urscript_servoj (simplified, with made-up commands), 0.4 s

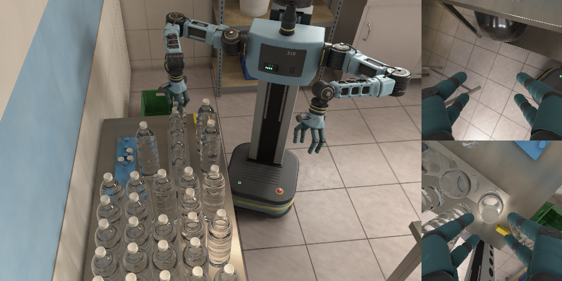R joints 71 102 -66 125 95 -91 147, 339 -417 253, 2 -1 -100, -55 -83 0, 47, tips 18 -33 131, 19 30 131, -19 27 130, -19 -27 131. L joints 104 55 -95 122 79 -78 109, 486 159 294, 41 -7 -91, -70 -66 -27, 71, tips 19 43 131, 19 -44 131, -19 -44 131, -19 44 131. Torso joints 682. Base. Camera 1561 41 1371, -67 -16 -72, -25 97 1
right: servoj([1.2309, 1.7876, -1.1532, 2.1857, 1.6537, -1.5808, 2.5708])
right: rq_move(148)
right: set_thumb([0.018, -0.033, 0.131])
right: set_index([0.019, 0.030, 0.131])
right: set_middle([-0.019, 0.027, 0.130])
right: set_ring([-0.019, -0.027, 0.131])
left: servoj([1.8179, 0.9561, -1.6575, 2.1237, 1.3832, -1.3625, 1.9011])
left: rq_move(94)
left: set_thumb([0.019, 0.043, 0.131])
left: set_index([0.019, -0.044, 0.131])
left: set_middle([-0.019, -0.044, 0.131])
left: set_ring([-0.019, 0.044, 0.131])
set_torso([0.682])
set_base([0.000, 0.000, 0.0000])

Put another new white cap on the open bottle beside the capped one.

right: servoj([1.2512, 1.7900, -1.0960, 2.0867, 1.5160, -1.4741, 1.6286])
right: rq_move(155)
right: set_thumb([0.018, -0.030, 0.131])
right: set_middle([-0.019, 0.030, 0.131])
right: set_ring([-0.019, -0.029, 0.131])
left: servoj([1.8170, 0.9556, -1.6581, 2.1236, 1.3819, -1.3618, 1.9017])
left: rq_move(95)
left: set_index([0.019, -0.043, 0.131])
left: set_middle([-0.019, -0.043, 0.131])
